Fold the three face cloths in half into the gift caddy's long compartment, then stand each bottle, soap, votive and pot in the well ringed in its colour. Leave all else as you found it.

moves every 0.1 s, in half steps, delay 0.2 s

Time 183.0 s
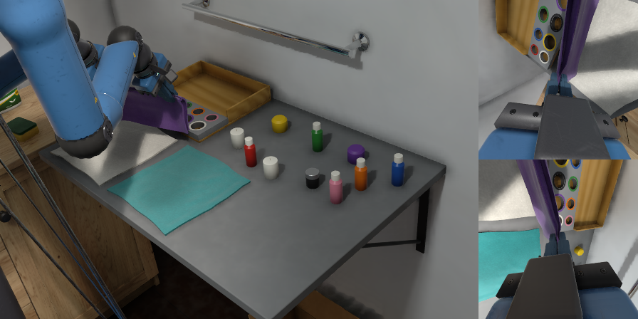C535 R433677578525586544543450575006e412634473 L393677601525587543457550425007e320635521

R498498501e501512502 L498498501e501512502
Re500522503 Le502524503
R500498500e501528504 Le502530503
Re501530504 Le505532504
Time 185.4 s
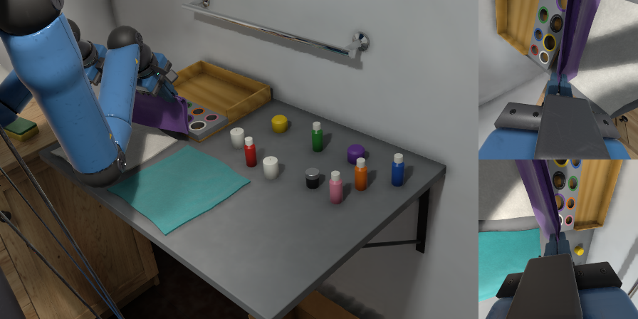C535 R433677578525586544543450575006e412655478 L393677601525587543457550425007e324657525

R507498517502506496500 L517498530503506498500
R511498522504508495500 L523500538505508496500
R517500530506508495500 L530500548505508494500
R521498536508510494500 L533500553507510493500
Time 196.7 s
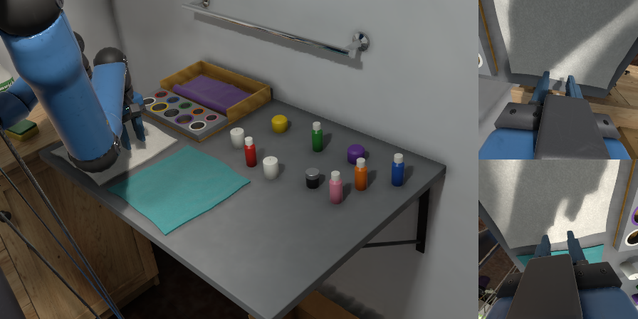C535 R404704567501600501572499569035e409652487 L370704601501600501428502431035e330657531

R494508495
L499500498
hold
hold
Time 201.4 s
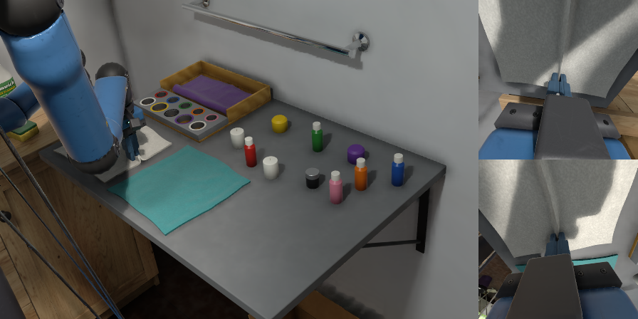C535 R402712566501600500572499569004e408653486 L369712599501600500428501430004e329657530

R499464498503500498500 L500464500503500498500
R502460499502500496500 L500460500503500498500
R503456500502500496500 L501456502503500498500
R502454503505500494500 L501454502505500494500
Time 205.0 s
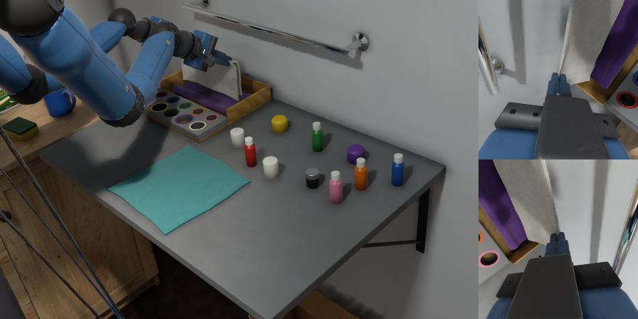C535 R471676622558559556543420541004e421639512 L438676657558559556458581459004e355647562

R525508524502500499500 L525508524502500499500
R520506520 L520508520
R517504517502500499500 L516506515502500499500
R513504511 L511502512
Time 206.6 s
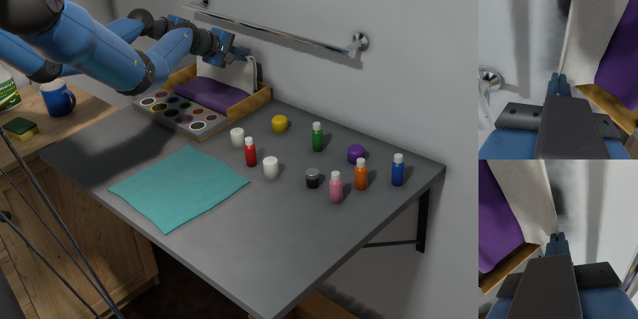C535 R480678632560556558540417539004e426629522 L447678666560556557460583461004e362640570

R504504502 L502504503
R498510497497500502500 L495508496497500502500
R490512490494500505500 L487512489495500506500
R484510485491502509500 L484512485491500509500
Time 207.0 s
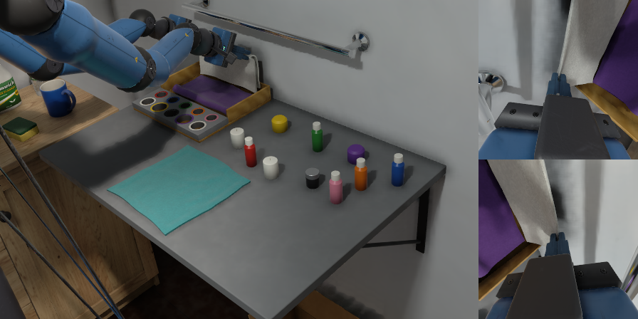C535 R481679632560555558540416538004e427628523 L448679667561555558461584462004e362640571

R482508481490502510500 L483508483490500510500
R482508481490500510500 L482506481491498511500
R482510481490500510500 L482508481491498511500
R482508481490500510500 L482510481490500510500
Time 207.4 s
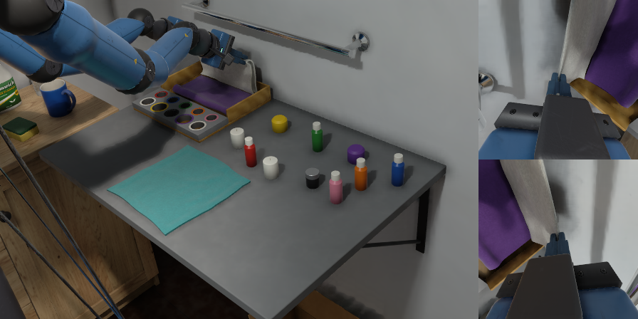C535 R478681629556563554545422544004e426630521 L445681663556562554455578457004e361641569

R483508483491500509500 L481510484490500510500
R483512483491500509500 L481510484491500509500
R483514483491500509500 L484512485491500509500
R484512485491500509500 L484514485493500507500
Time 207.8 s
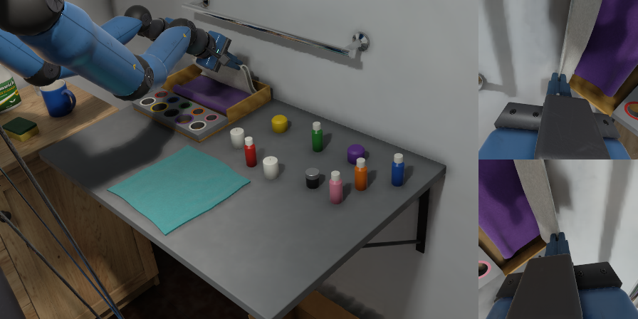C535 R474683625552570550550428549004e425632519 L441683660551570550450571451004e360642568

R487514485493500507500 L485516486493500507500
R488518487493500507500 L485518486493500507500
R488518487493500507500 L488516487493500507500
R490514490495500506500 L490514490495500506500
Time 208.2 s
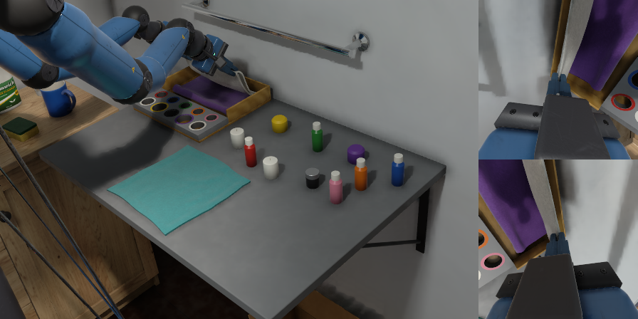C535 R470687622547575546554434552004e424633518 L437687656547575546446566448004e359643567

R493512493495500504500 L493512493496500505500
R496506495
L499502498498500501500
hold
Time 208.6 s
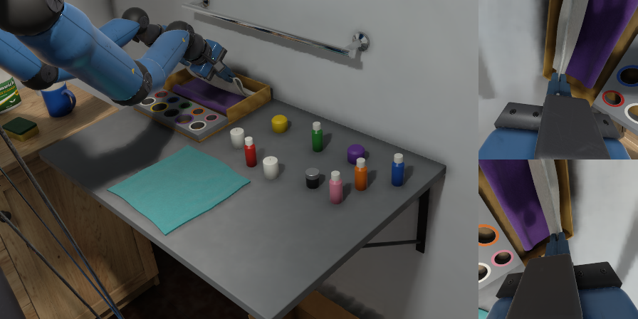C535 R468690620545579543556438555004e424634518 L435690654545578543444562446003e359643567

L500498500
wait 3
L498498501
hold
hold
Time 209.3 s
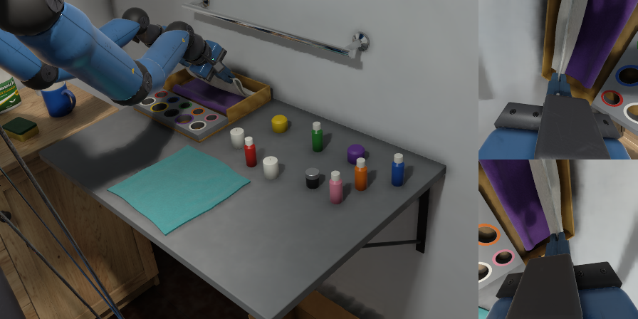C535 R468690620545579543556438555004e424634518 L435690654544579543444562445003e359643567

hold
R496506495498502501500 L496504495498500501500
R493512493 L493510493
R490518490498500504500 L489518491498500504500
R488520487 L486522488
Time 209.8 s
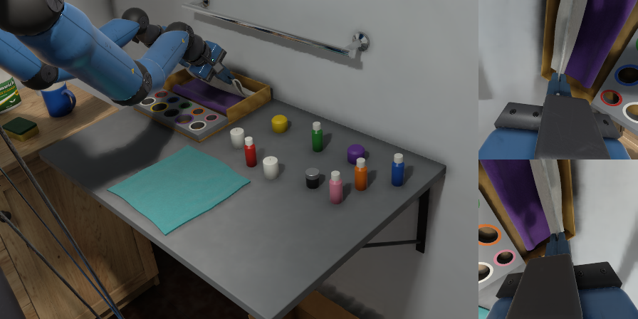C535 R468691620545579542557439555004e424634518 L435691654544579542443561445003e359643566

R487522485497500502500 L487526485497500502500
R485524486497500502500 L485526486497500502500
R486526488 L486524488
R489526488 L487524489
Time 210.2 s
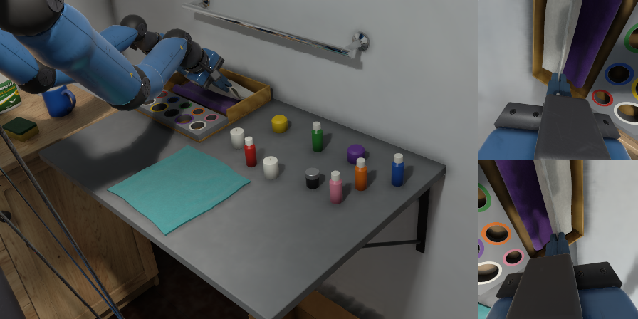C535 R465696617543581541558441556004e423636516 L432696651543581541442559444003e357645564

R490522490 L490522490
R491518491 L491518491
R495512494 L494514495
R496508495 L495510496
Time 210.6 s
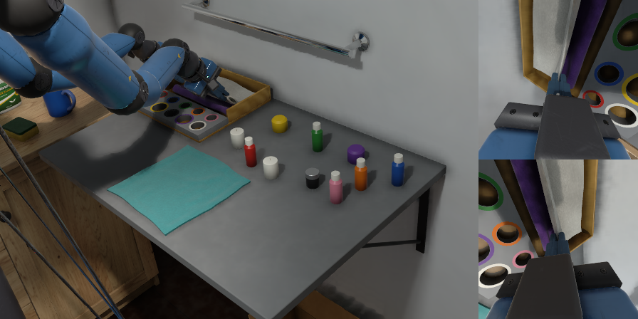C535 R463701615542581541558441556004e422637514 L430701649543581541442559444003e355646562

R498506497
hold
hold
hold
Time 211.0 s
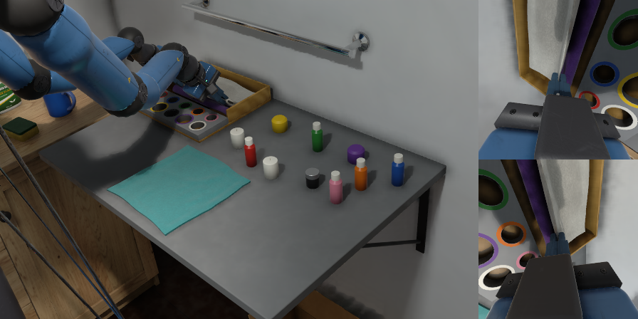C535 R462703614542581541558441556004e422638514 L429702648543581541442559444003e355647562

R503496500500500500518 L501498502500500500518
R505494504 L504496502
L502496503
hold
hold
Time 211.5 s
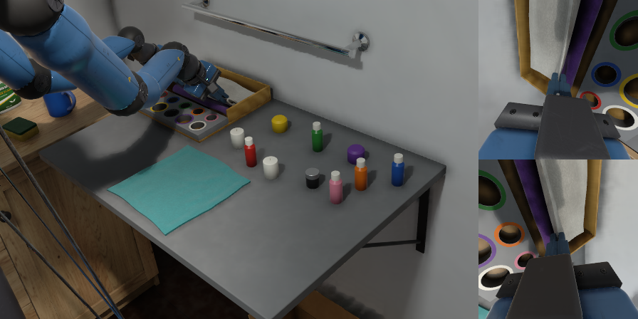C535 R463702615543581541558441556010e422637514 L430702649543581541442559444019e355646562

hold
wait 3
R498498501
hold
hold
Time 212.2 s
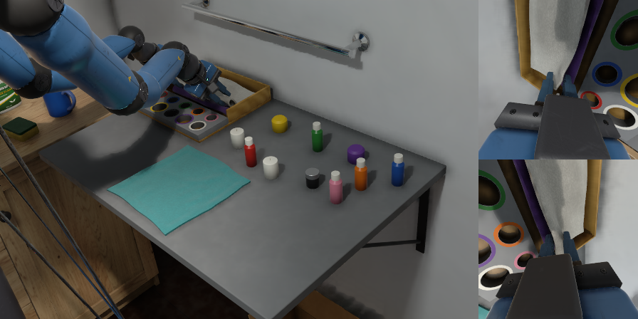C535 R463702615542581541558441556022e422637514 L429702649543581541442559444021e355646562

hold
R499494498 L499494498
R498488497 L498488497
R494482495 L494482495
R490478490 L490478490
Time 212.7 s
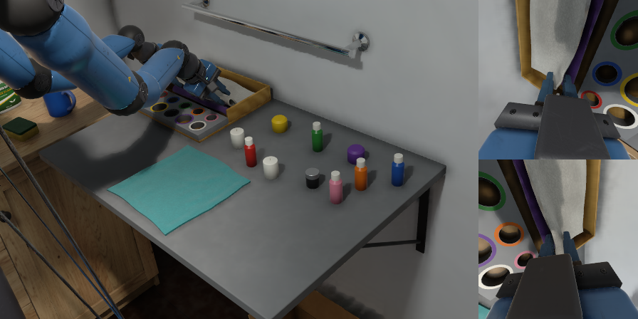C535 R462701615542581541558441556022e422638514 L429701649543581541442559444021e355647562

R484472485 L484472485
R478468476498500501503 L478468476498500501503
R471466464495500504500 L473466463496500505500
R468466449493500507505 L469464451493500507505
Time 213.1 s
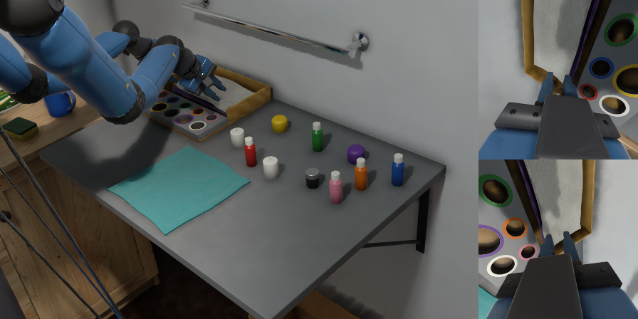C535 R459695611542581541558441556022e420641509 L426695645542581540442559444021e352649558

R466468433490500510500 L466466433490500510500
R466470419488500511500 L466472419491500511500
R471480415488500511500 L469482413489500513500
R476492416488500511504 L476492416488500511504
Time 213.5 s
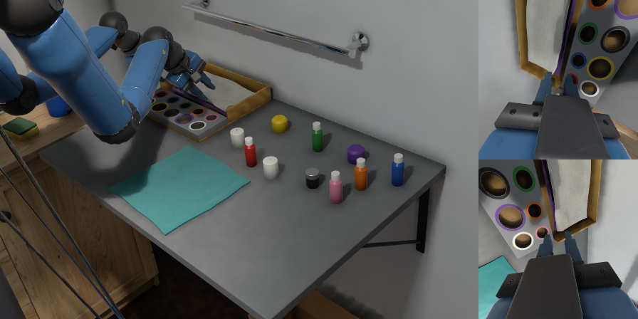C535 R451688597536586535562449560027e417648498 L419688631537586536438551440026e347653550

R485502415488502511500 L486500416488500511500
R489506414488502511500 L492506414487500512500
R494508410488500514500 L496508412488500514500
R499510410488500514503 L502508410488500514504
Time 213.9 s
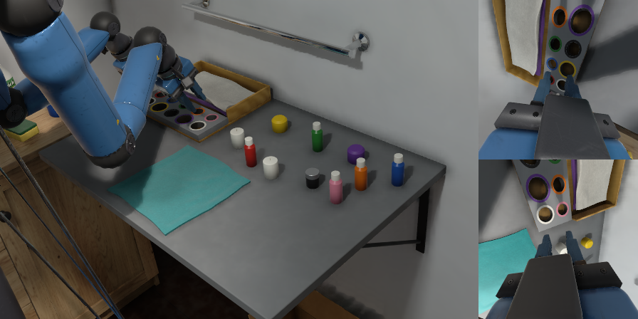C535 R447687578529591528566460563031e416653486 L415687613529591528434540436030e343655542

R502510407487500512500 L503510409487500512500
R504512406487500512500 L506510409487500512500
R505512408488500511500 L506512409487500512500
R506514412488500511504 L508512413488502511503
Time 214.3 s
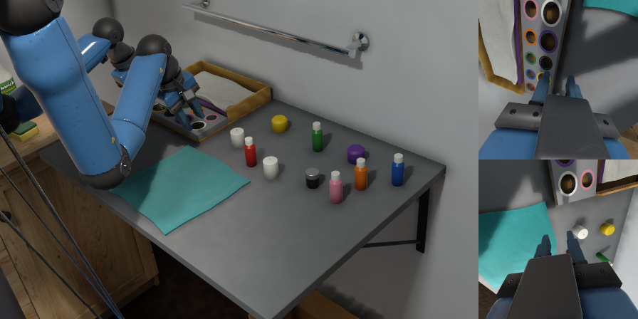C535 R447689558520596520569472567034e415656473 L415689593520596520431528433034e341656537

R505514415487502512500 L507514418488502511500
R504514420487502512500 L507516421487500512500
R506518426490500510500 L506520426488500511500
R505522432491500509500 L507522431491500509500
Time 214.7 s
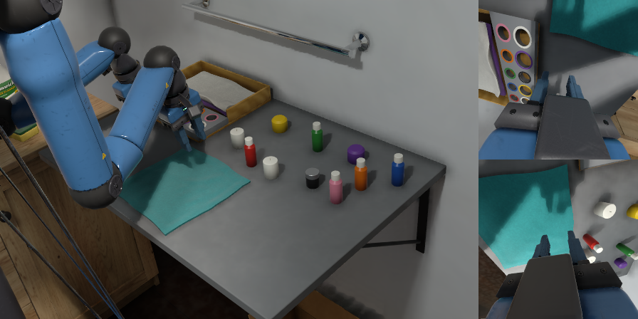C535 R448692539511599511571484568038e412657462 L416692574511599511429516431037e341656535

R505528435490500507500 L506528434491500509500
R504534438492500506500 L504534438490500507500
R505536445493500507500 L505534445492500506500
R506534454495500506500 L504532455495500506500
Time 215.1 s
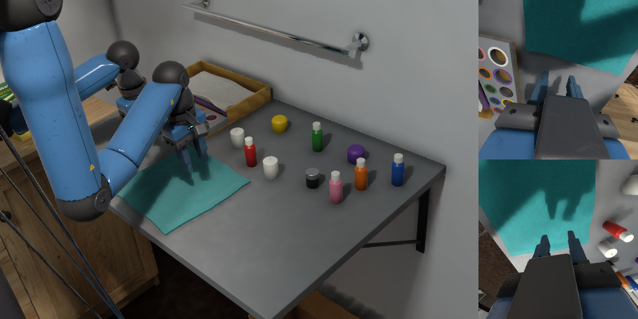C535 R449698525505600505572493569038e408657454 L418698560505600505428507431037e341656533

R506530464495500504500 L506528464495500504500
R503524470495500504500 L504524472495500504500
R503518480497500502500 L502520479
R502512486497500502500 L501514484497500502500
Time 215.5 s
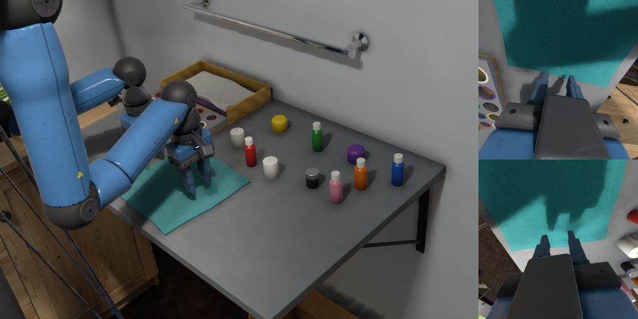C535 R451705516501600501572498569038e405656450 L419705551501600501428502430037e341656532

R501506492
hold
hold
hold
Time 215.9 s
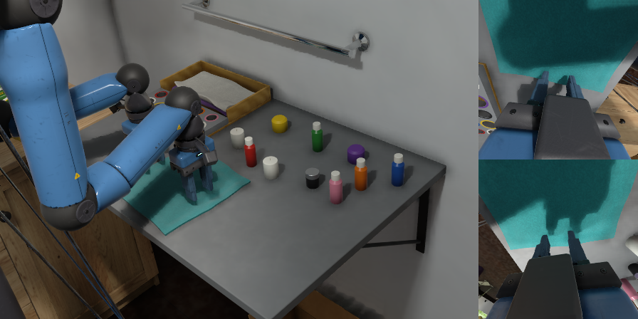C535 R451707514500600500572500569038e404656450 L419706549500600500428500430037e341656532

R500504500 L502504499
R500510500 L502510499
R499518498 L500518500
R499522498 L499522498
R499520498 L499520498
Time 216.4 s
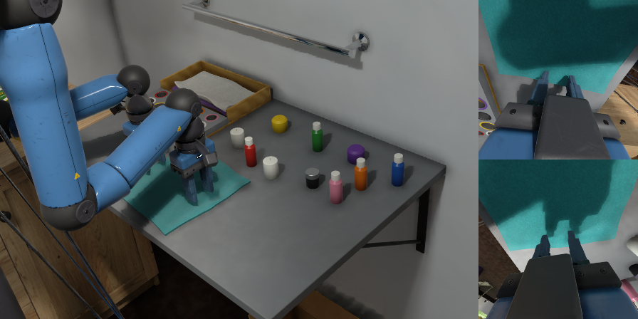C535 R451709514500600500572500569038e404656450 L419709549500600500428500430037e341656532

R499516498 L499516498
R500512500 L500512500
R500508500 L500508500
hold
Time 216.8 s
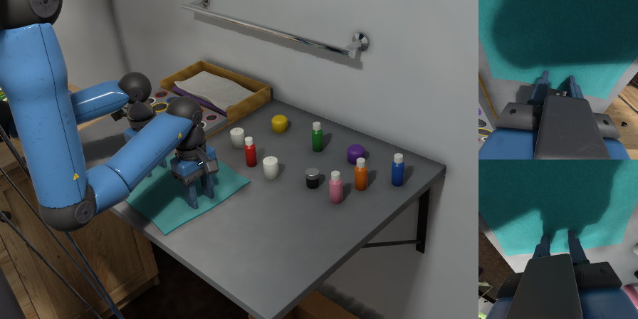C535 R451712514500600500572500569038e404656449 L419712549500600500428500430037e341656532

hold
R500506500500500500494 L500506500500500500495
hold
hold
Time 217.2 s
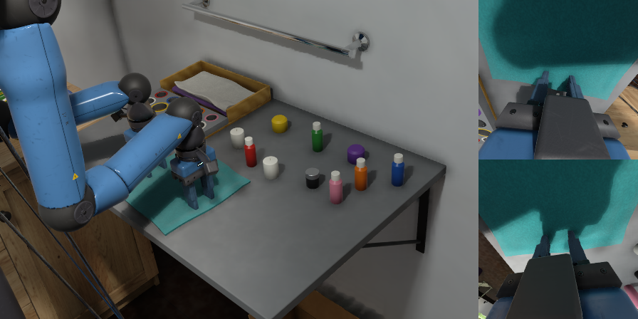C535 R451713514500600500572500569038e404656449 L419712549500600500428500430037e341656532

hold
hold
L500504500500500500497
hold
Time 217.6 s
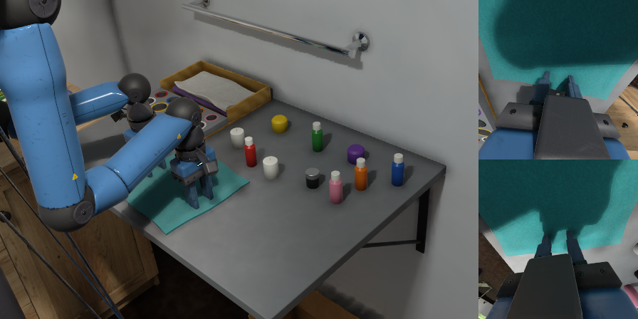C535 R451713514500600500572500569033e404656449 L419712549500600500428501430033e341656532

hold
hold
hold
R501500502 L501500502
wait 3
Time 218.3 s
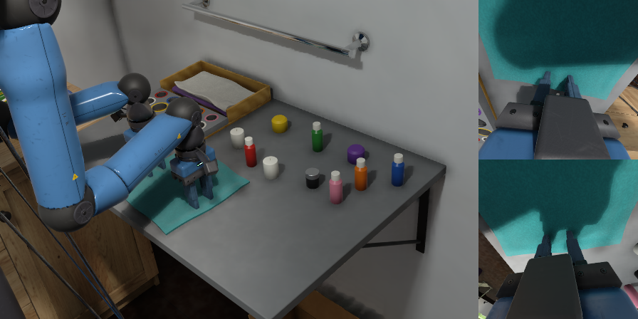C535 R451712514500600500572500569032e404656449 L419712549500600500428501430030e341656532

hold
R500504500500500500490 L500504500500500500470
R500504500500500500490
R500504500500500500490
R500504500500500500490
R500504500500500500490
